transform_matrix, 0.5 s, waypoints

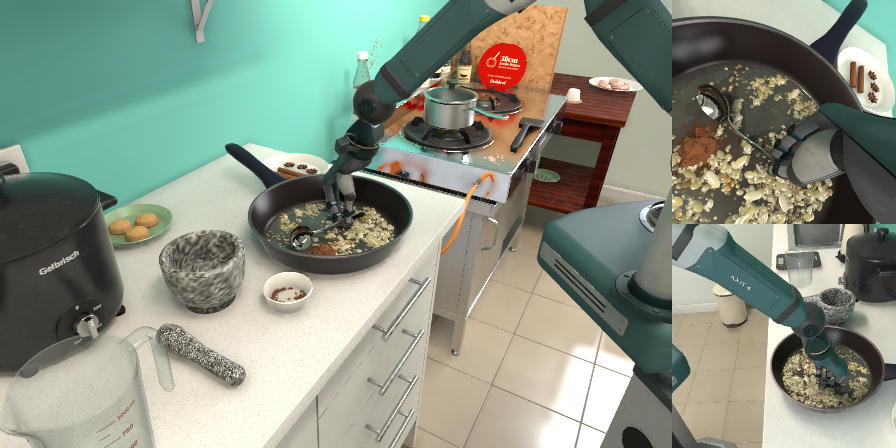R 388 439 27, -39 -9 -92, 80 46 -38, 0, tips 16 41 124, 24 54 125, 6 54 125. Camera -420 647 530, 83 -19 -53, -23 -97 0
matrix: -0.453 0.802 -0.389 0.388 0.885 0.459 -0.085 0.439 0.110 -0.383 -0.917 0.027; gripper: 0.000; thumb: 0.016 0.041 0.124; index: 0.024 0.054 0.125; middle: 0.006 0.054 0.125

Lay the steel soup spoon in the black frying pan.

matrix: -0.455 0.804 -0.383 0.388 0.884 0.459 -0.086 0.440 0.107 -0.378 -0.920 0.024; thumb: 0.018 0.065 0.113; index: 0.021 0.044 0.121; middle: 0.005 0.044 0.120
